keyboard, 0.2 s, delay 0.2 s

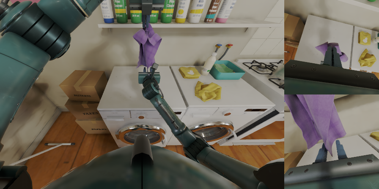R 35 298 513, -1 6 100, 100 1 1, 26. L 14 69 486, 0 79 61, 100 1 0, 3. Base. Head 0 45. Camera 1359, 0 71 71, 100 0 0

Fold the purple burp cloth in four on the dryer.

L> x3
